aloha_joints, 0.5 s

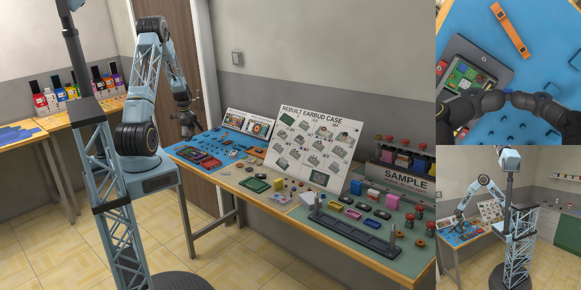R joints -51 38 3 110 -4 29 10, 439 513 66, 3 4 -100, 68 73 5, 6, tips 0 -16 158, 30 114 166, 0 13 161, -30 116 164. Torso joints 555. Camera -138 -1312 851, 34 85 -41, 90 -42 -12
[-0.892, 0.664, 0.056, 1.919, -0.075, 0.508, 0.178, 0.04, 0.000, -0.016, 0.158, 0.030, 0.114, 0.166, 0.000, 0.013, 0.161, -0.030, 0.116, 0.164, 0.555]

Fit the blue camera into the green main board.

[-1.118, 0.621, -0.139, 2.087, 0.063, 0.381, 0.676, 0.01, 0.000, -0.015, 0.157, 0.030, 0.119, 0.161, 0.000, 0.011, 0.159, -0.030, 0.116, 0.164, 0.555]
